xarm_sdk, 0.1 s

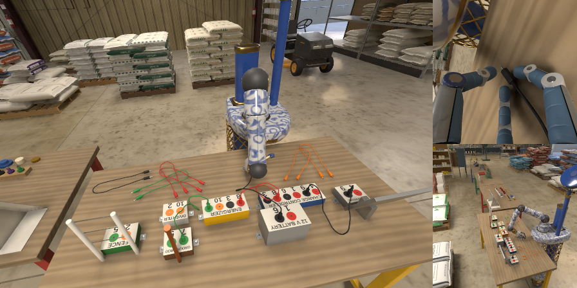R 285 -81 27, -78 19 -60, 58 -14 -80, 29, tips 0 -22 146, 20 11 147, -20 11 146. Base. Camera 1001 -339 714, -80 9 -60, 15 99 -6
arm.set_servo_cartesian([284.5, -81.3, 26.5, -126.7, -0.3, 76.5])
arm.set_gripper_position(174)
arm.move_thumb(0.0, -22.3, 146.2)
arm.move_index(19.7, 11.3, 146.8)
arm.move_middle(-19.7, 11.0, 146.2)
base.move(0.0, 0.0, 0.0)

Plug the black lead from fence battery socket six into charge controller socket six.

arm.set_servo_cartesian([281.5, -81.1, 17.3, -126.4, -0.3, 75.3])
arm.move_thumb(0.0, -22.4, 146.2)
arm.move_index(20.1, 11.6, 146.3)
arm.move_middle(-20.3, 11.9, 146.5)
base.move(-0.1, 0.1, 0.0)
